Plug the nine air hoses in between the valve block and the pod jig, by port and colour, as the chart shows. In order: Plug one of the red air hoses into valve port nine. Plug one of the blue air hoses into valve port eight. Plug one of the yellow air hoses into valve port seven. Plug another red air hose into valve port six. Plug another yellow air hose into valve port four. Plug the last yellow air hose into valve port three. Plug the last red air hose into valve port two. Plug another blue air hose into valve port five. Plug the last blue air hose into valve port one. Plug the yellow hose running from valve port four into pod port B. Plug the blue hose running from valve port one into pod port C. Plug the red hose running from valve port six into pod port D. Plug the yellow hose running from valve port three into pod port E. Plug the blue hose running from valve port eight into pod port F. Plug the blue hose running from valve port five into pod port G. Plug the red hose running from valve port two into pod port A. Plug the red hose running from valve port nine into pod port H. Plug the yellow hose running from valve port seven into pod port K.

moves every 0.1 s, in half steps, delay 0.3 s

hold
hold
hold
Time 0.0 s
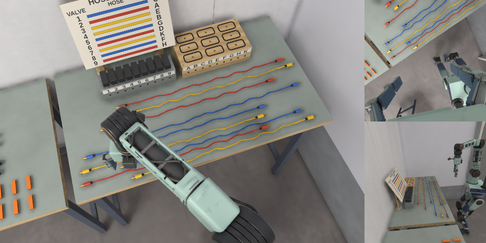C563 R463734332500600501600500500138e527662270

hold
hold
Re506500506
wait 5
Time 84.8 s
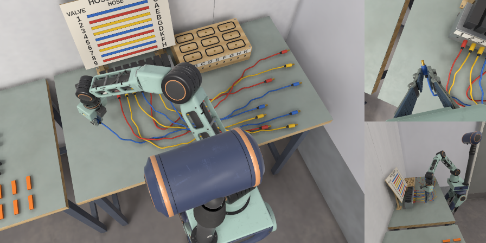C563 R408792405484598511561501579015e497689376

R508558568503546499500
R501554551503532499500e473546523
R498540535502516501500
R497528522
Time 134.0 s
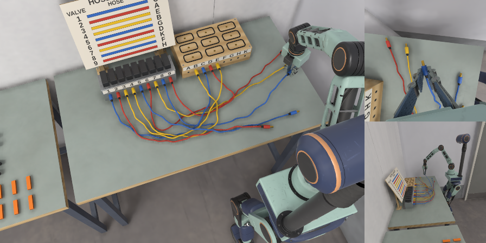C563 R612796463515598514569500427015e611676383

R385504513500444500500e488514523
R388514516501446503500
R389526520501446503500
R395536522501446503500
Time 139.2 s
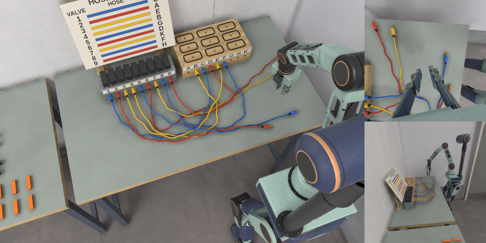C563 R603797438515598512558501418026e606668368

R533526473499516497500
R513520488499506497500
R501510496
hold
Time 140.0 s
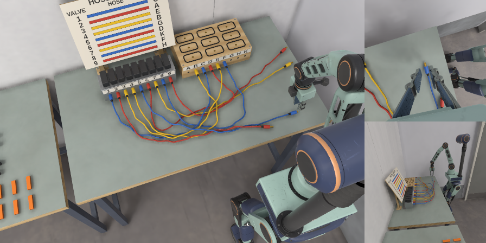C563 R619805424519598506530500404026e608667366

R489552496
R492542497
R496530499
R498518499
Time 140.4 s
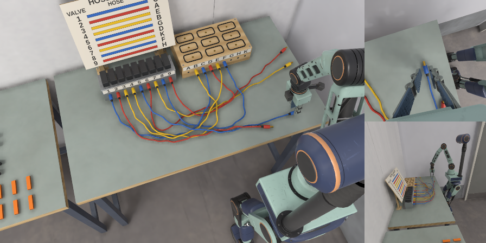C563 R617814424519598506530500405026e606670372

R500508500
R500502500
hold
hold
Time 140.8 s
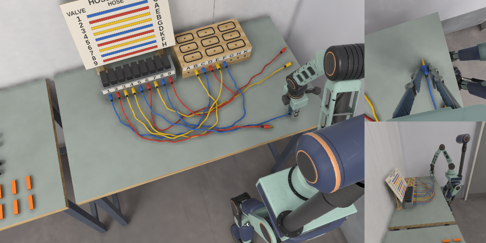C563 R616820424519598506530500405026e604673379

R500502500500500500475
hold
hold
hold
hold
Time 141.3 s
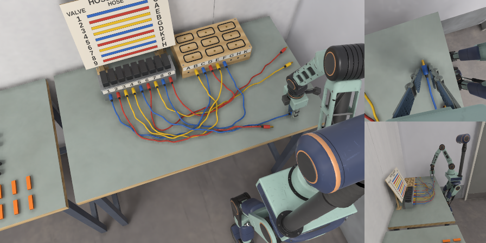C563 R616820424519598506530500405024e604673379

hold
hold
hold
R490480503500494500500
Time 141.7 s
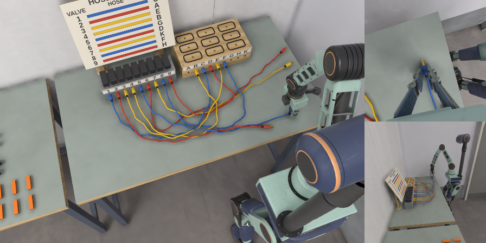C563 R616820424519598506530500405015e604673379

R476456507500486500500e513480462
R459434515500470500500
R445424525500454500500
R434428536497446501500
R428438549499444502500
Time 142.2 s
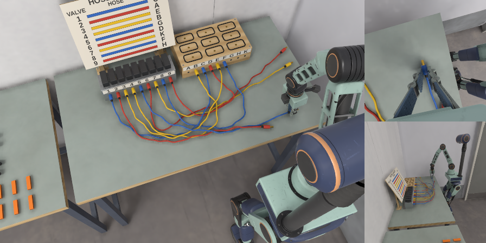C563 R613815424519598507534500406015e605671375

R422450558499444502500
R420464563499444502500
R420478570499446502500
R419488573499444502500
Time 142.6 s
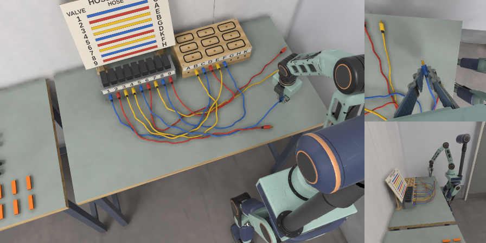C563 R600800432515598513567500426015e606667365

R421500574502444501500
R424508577502444501500
R430520579501446503500
R432530580501446503500e506552579
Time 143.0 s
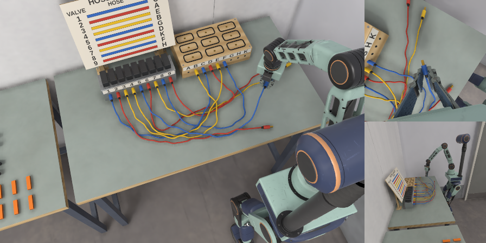C563 R583794446508598517591499459015e605670372

R438540580503446503500
R444546576503446503500
R456550565501458503500
R469546551502476501500
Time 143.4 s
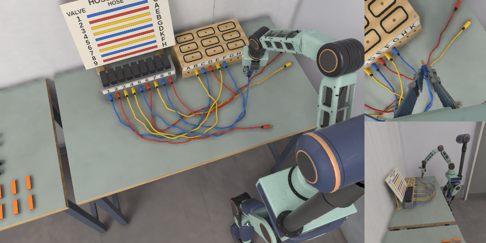C563 R567798463501598519600499500015e604680388

R484536535504488501500
R491524520
R497514509
R501506504
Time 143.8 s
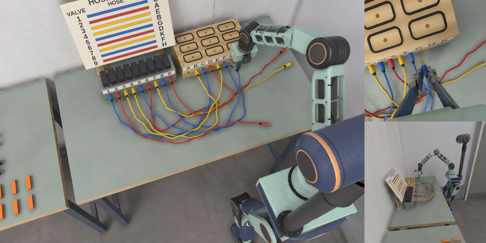C563 R557808477494598518595500530015e603694403

hold
hold
hold
hold
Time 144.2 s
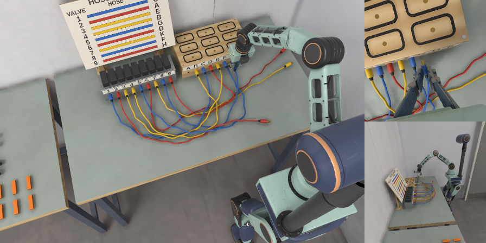C563 R555811480493598519595500532015e602697406

hold
R503500510
R503502520
R500502523
R495500521
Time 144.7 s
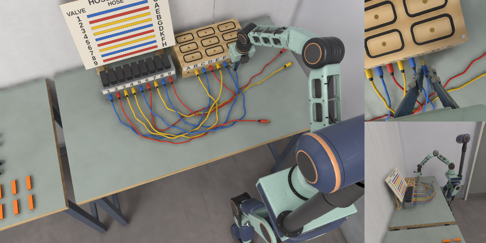C563 R556811481493598519595500532015e602697406

R493500521
R491500525
R489500530
R489502530
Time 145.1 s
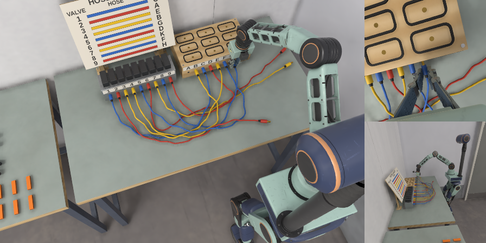C563 R555812485494598519595500532015e602700408

R489502530
R492502523
R498500506506500502500
R502500494
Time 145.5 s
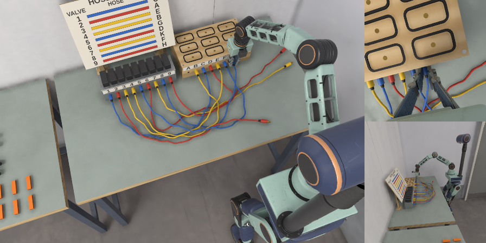C563 R554811488494598517595500531015e601704410

R503500492
hold
hold
R501500498498500499511
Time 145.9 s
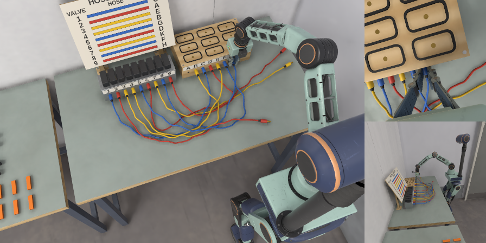C563 R554812488494598519595500531015e601703410

R500500500
R500498500
R497494501
R498478499
R502460494500502500500
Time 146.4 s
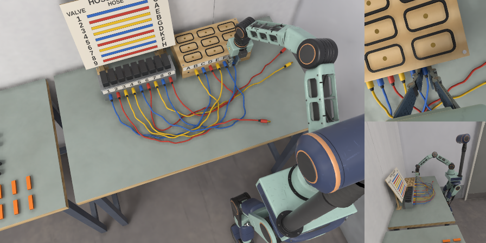C563 R555812488494598518595500531023e601703410

R508450484500516500500
R513450469500532500500
R519460452501544498500e497446454
R526468437501552498500e493444447
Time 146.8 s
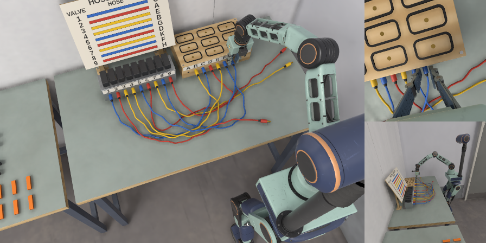C563 R554807488494598519595500531026e601700408

R531478430498558499500
R530482426498560499500
R530488426498558499500
R530492426498558499500
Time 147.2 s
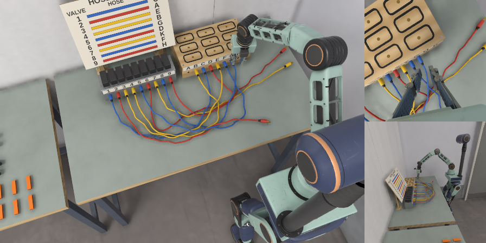C563 R559798478500598521600500500026e600689398

R530496426498558499500
R531498424499558497500
R530500426499558497500
R530502428498558499500
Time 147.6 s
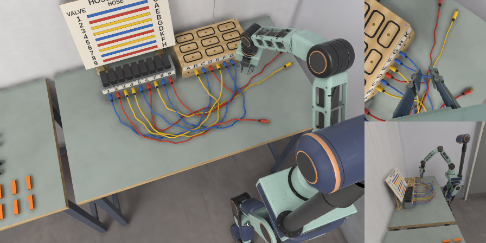C563 R565795462508598519590501457026e597679386

R530504428498558499500
R528506425498558499500
R528510425498558499500
R530512426498560499500
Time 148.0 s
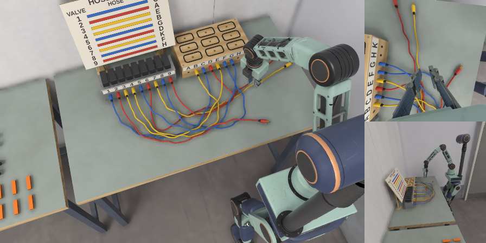C563 R572795446515598514563501423026e595673375

R530516428498558499500
R527522429498556499500
R523526440499546497500
R518528455498534499500
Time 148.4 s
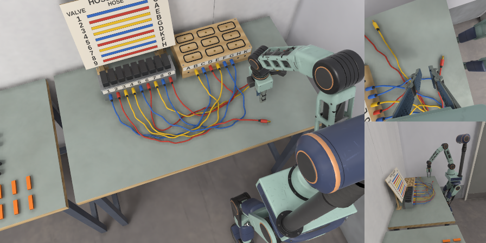C563 R578797429519598506524501403026e595669368

R511524474498518499500e502502511
R506518489
R501510496
hold
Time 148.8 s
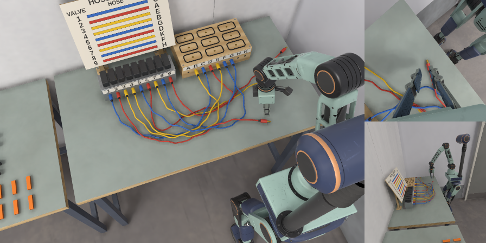C563 R583803416519598499489501401026e595668365

R500500500
hold
R499504502
R496520501
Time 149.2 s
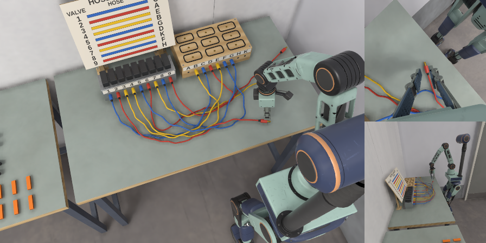C563 R584805415520598497487500401026e595669367

R491538501
R489550500500498500500
R492552499
R496544499
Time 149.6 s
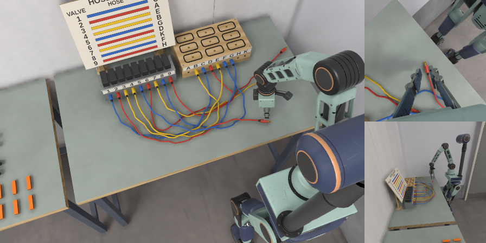C563 R584807415520598497487500401026e594669368

R498530499
R498516499
R498508499
hold
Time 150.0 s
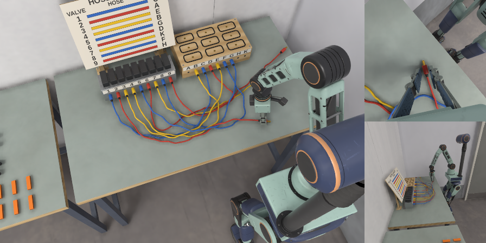C563 R582817415520598497488500401026e589674376

hold
R500502500500500500475
hold
R500502500
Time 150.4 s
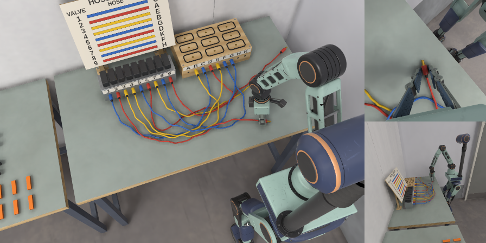C563 R582820415520598498488500401026e588675378

hold
hold
hold
hold
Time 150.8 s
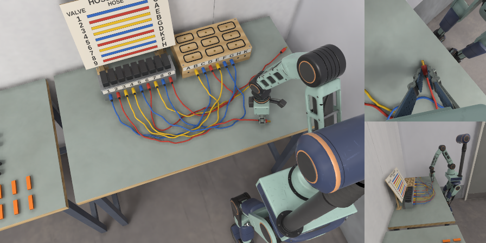C563 R582820415520598498488500401015e588675378

hold
R495480502500494500500
R486456504500486500500
R471434509500470500500
R456424516499452502500
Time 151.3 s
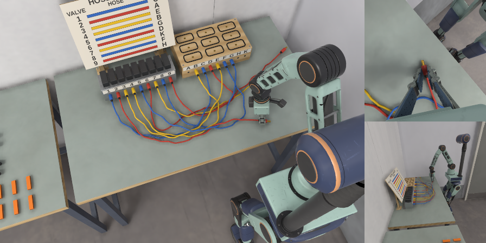C563 R582819415520598497488500401015e588675378

R445426525499444502500
R437438529498444499500
R429450534498444499500
R421458538500444500500
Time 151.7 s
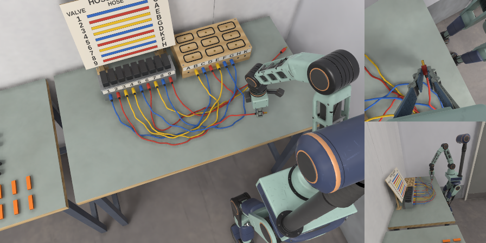C563 R573803418519598505521501402015e592669367

R418470541500444500500
R416478545499444502500
R414488546499444502500e485520537
R416496547501446503500
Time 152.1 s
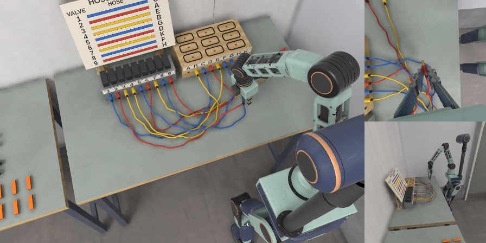C563 R559794425517598511554500416015e591669366

R417502549501446503500
R415508549501444503500
R419514550501444503500
R421520551501444503500
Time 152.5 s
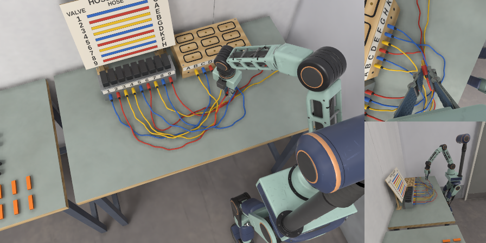C563 R540792435511598516584499446015e587673374

R422528553501444503500
R426534554501446503500
R430540554501444503500
R439546553501448503500
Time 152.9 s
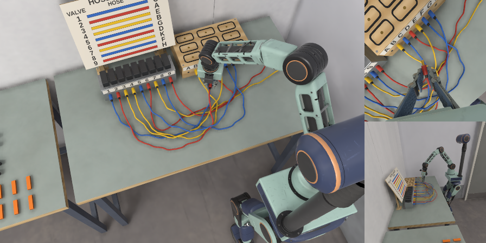C563 R523795446504598519599499485015e581682385

R451548549501462503500
R466546541501476503500e486558540
R479536529e491542526
R491526520
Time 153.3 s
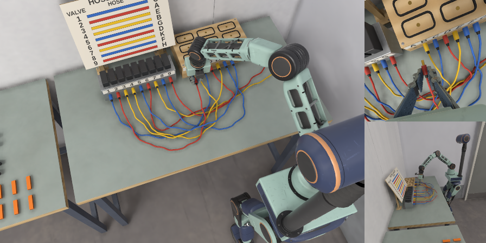C563 R508804458496598519597500524015e575695397

R495514509
R499506504
hold
hold
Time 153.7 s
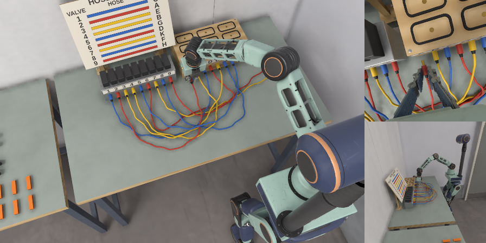C563 R504811464494598519595500531015e573705403

R500502500
hold
hold
hold
R502500511
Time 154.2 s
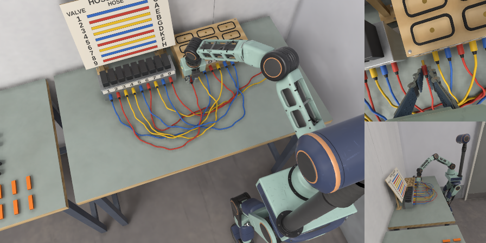C563 R504811464494598519595500531015e572706403

R505500521
R502500524
R495500521500498500500
R490500522
R491502525
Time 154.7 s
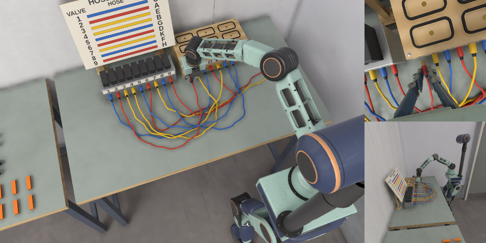C563 R504811466494598519595500531015e572707404

R489502532
R489502532
R489502530
R493502521
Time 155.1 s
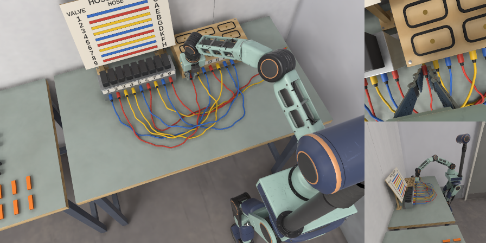C563 R503811470494598518595500532015e571712406

R498500506
R502500494
R503500492
hold
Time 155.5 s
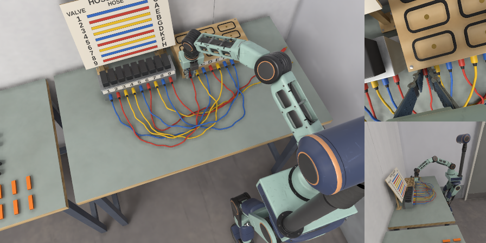C563 R503811472495599516595500532015e569715407

hold
R501498498500500500511
R500498500
hold
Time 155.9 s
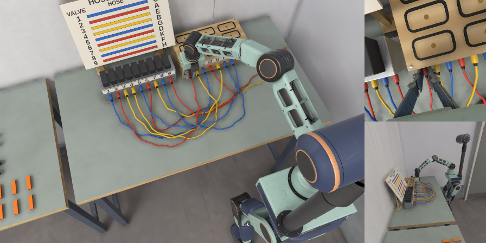C563 R503812472493598519595500532015e571712406

R500496500
R501480498
R504460499500502500500
R529448508500508500500
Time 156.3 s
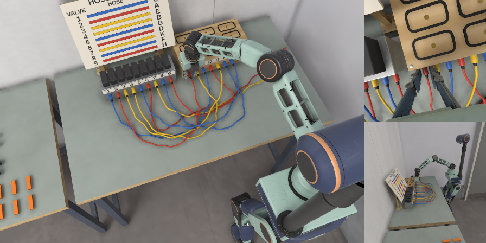C563 R503811472493598519595500532026e571712406

R557448520500516500500
R586458532498524499500e549468500
R605468539498530499500e556470505
R616478543498534499500e554474502
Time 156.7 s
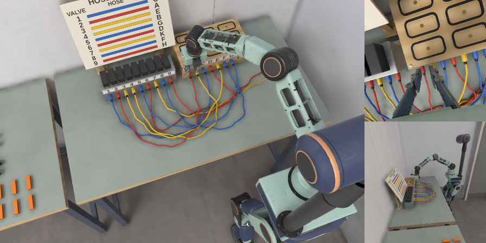C563 R507803473494598519596500528026e573708405

R616484543500534500500e551478501
R616492543501532498500e547486504
R616494543501532498500
R616496543498532499500
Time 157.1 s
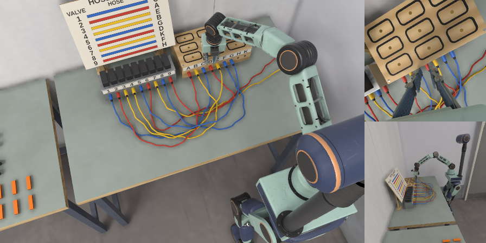C563 R530796481498598520600501505026e584700404

R618496544498532499500
R620500544501534498500
R616504543501534498500
R616506543500532500500
